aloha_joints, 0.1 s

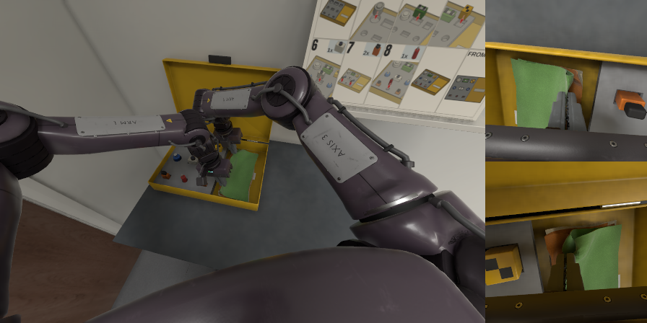R joints 100 -6 -137 49 -70 32 -8, 607 -108 54, -2 -23 -97, -47 -86 21, 2. L joints 101 12 -115 90 -57 18 143, 456 -29 55, -10 -19 -98, 46 86 -21, 2. Torso joints 655. Base. Head -15 52. Camera 130 -20 599, 59 -16 -79, -26 -97 0
[1.756, 0.206, -2.015, 1.578, -0.987, 0.306, 2.495, 0.02, 1.740, -0.105, -2.396, 0.847, -1.228, 0.552, -0.137, 0.02, 0.655, 0.000, 0.000, 0.000, -0.263, 0.906]

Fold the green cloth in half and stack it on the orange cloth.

[1.747, 0.215, -2.032, 1.566, -0.983, 0.301, 2.472, 0.04, 1.705, -0.150, -2.423, 0.773, -1.223, 0.577, -0.148, 0.01, 0.655, 0.000, 0.000, 0.000, -0.261, 0.907]
